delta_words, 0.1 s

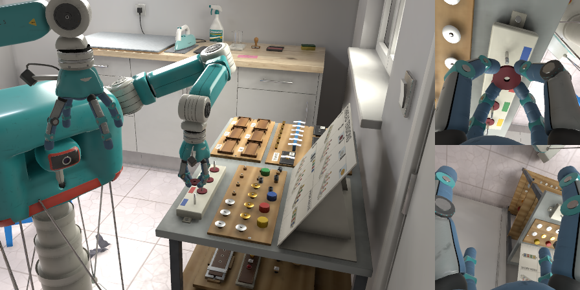R -245 293 679, 0 100 0, 67 0 75, 126, tips 0 -73 123, 72 0 123, 0 72 123, -72 0 123. L -55 548 939, -1 100 0, -72 0 -69, 26, tips 0 19 123, 20 0 123, 0 -20 123, -19 0 123. Base. Camera 1450, 1 42 91, 100 -2 0

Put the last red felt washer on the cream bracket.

R right 0 L down 13 away 1 close 15t500496498i495500498m500506498r505500498
